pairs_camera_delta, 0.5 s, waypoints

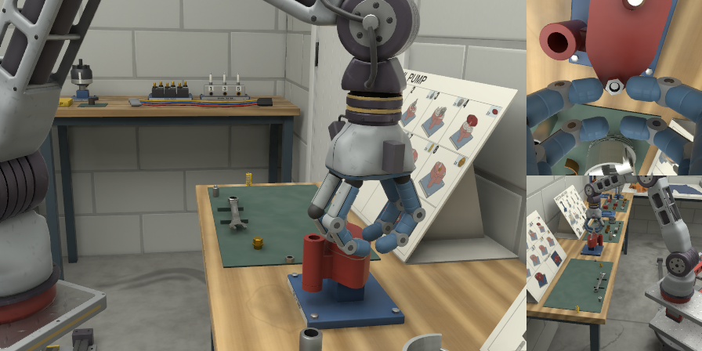R 117 85 630, -2 96 26, 93 -8 35, 16, tips 18 -15 130, 18 17 131, -18 12 131, -18 -13 130. Camera 343, 2 -96 -26

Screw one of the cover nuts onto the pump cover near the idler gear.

position x=+11 y=-4 z=+15 rotation rx=+1.2 ry=-64.3 rz=-17.5 grip=-3 thumb thumb_x=+0 thumb_y=+0 thumb_z=+0 index index_x=+0 index_y=-2 index_z=+0 middle middle_x=+0 middle_y=+3 middle_z=+0 ring ring_x=+0 ring_y=-2 ring_z=+0
